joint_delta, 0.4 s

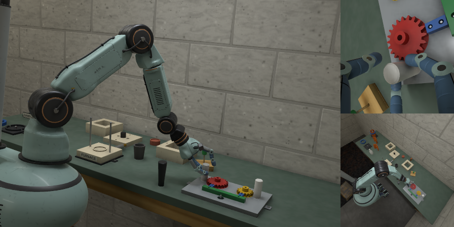R joints 27 41 114 -138 26 -17, 472 -349 67, 39 -56 -73, -44 59 -68, 38, tips 0 -34 147, 22 10 148, -21 10 147. Torso joints 289. Base. Camera -798 -892 606, 84 49 -23, 51 -86 7

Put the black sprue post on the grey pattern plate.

R500476508523489476517t500500500i509508499m489507500
